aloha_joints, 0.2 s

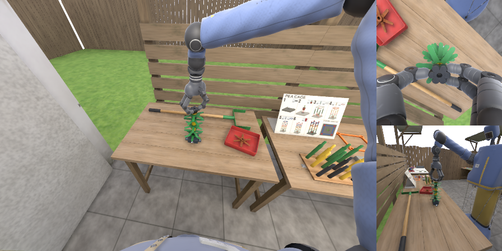R joints 121 21 -115 106 -69 24 58, 721 -23 258, -1 0 -100, -43 90 1, 33, tips 0 -31 160, 15 23 160, -15 24 160. Torso joints 627. Base. Head 1 43. Camera 140 -1 688, 73 2 -69, 2 -100 0
[2.109, 0.362, -2.008, 1.853, -1.206, 0.421, 1.009, 0.21, 0.000, -0.031, 0.160, 0.015, 0.023, 0.160, -0.015, 0.024, 0.160, 0.627, 0.000, 0.000, 0.000, 0.022, 0.750]

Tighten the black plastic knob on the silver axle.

[2.076, 0.373, -1.961, 1.853, -1.257, 0.394, 1.438, 0.12, 0.000, -0.018, 0.153, 0.015, 0.013, 0.156, -0.015, 0.015, 0.156, 0.629, 0.000, 0.000, 0.000, 0.020, 0.751]
